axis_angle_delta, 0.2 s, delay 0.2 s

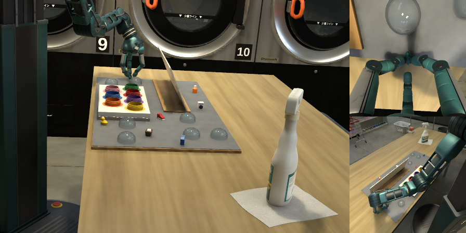R 92 466 37, 0 0 -100, -98 -19 0, 25, tips 0 -16 152, 14 8 152, -26 15 152. Base. Camera 1205 -1396 560, -41 86 -31, 89 45 8

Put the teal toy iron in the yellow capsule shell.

position: 0.0 0.0 0.0; gripper: 2.0; thumb: 0.0 0.5 0.0; index: -0.3 -0.2 0.0; middle: 0.0 0.1 0.0
base: 0.0 0.0 0.0
